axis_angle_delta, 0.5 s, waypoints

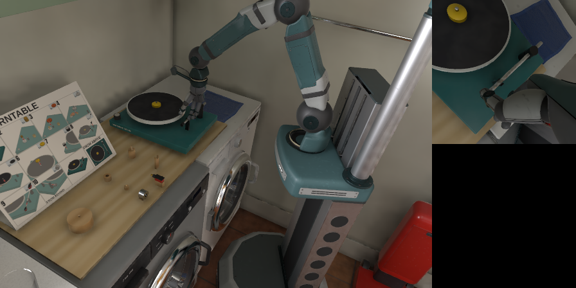R 465 -156 1001, 18 58 -80, -28 -74 -60, 0, tips 62 56 108, 20 47 121, 5 43 114. Base. Camera 427 886 1678, -5 -80 -60, -100 0 9

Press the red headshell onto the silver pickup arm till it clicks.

position: 1.5 5.1 -0.1; rotation: 0.02 -0.02 1.00 50.8; index: 0.0 0.0 0.0; middle: 0.0 0.0 0.0
base: 0.0 0.0 0.0
